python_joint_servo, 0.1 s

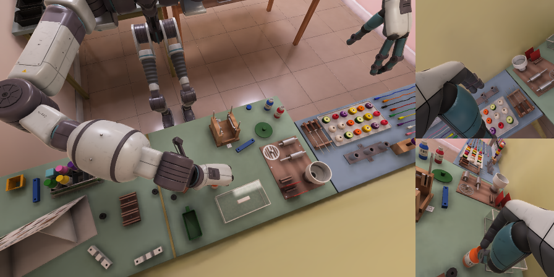R joints 123 25 -93 82 103 -52 -25, 822 83 92, 0 -1 -100, 24 97 -1, 0, tips 21 47 151, 25 70 153, 9 54 82. L joints 100 100 -47 103 94 -69 6, 599 660 324, 0 0 -100, -100 0 0, 119, tips 22 14 152, 30 -130 154, 6 -130 154. Torso joints 294. Base. Camera 957 13 767, -41 12 -91, 27 96 0
right.servo_j([2.139, 0.438, -1.615, 1.426, 1.794, -0.904, -0.440])
right.gripper.move(0.000)
right.move_thumb(0.021, 0.047, 0.151)
right.move_index(0.025, 0.070, 0.153)
right.move_middle(0.009, 0.054, 0.082)
left.servo_j([1.738, 1.737, -0.816, 1.789, 1.649, -1.212, 0.103])
left.gripper.move(0.119)
left.move_thumb(0.022, 0.014, 0.152)
left.move_index(0.030, -0.130, 0.154)
left.move_middle(0.006, -0.130, 0.154)
torso.move(0.294)
base.move(0.000, 0.000, 0.000)

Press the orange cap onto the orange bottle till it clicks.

right.servo_j([2.142, 0.439, -1.611, 1.427, 1.796, -0.910, -0.440])
right.gripper.move(0.013)
right.move_thumb(0.021, 0.031, 0.153)
right.move_index(0.023, 0.085, 0.155)
right.move_middle(0.009, 0.054, 0.088)
